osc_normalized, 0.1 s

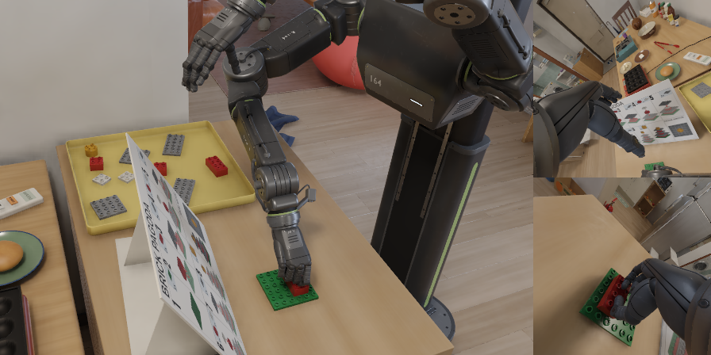R 475 110 23, 0 -3 -100, 25 97 -3, 7, tips 14 25 90, 15 52 90, 5 37 57, -8 34 51, -18 34 46. L 564 -63 413, 0 0 -100, -100 0 0, 81, tips 13 10 103, 18 -89 104, 3 -90 105, -11 -90 102, -24 -88 86. Base. Camera 1047 653 828, -53 -61 -58, -79 61 8

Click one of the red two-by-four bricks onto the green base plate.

[0.000, 0.003, 0.027, 0.000, 0.000, 0.000, 0.92, 0.000, 0.000, 0.000, 0.000, 0.000, 0.000, 0.000, 0.000, 0.000, 0.000, 0.000, 0.000, 0.000, 0.000, 0.000, 0.003, 0.001, -0.003, 0.000, 0.000, 0.000, -1.00, 0.000, 0.000, 0.000, 0.000, 0.000, 0.000, 0.000, 0.000, 0.000, 0.000, 0.000, 0.000, 0.000, 0.000, 0.000, 0.000, 0.000, 0.000]
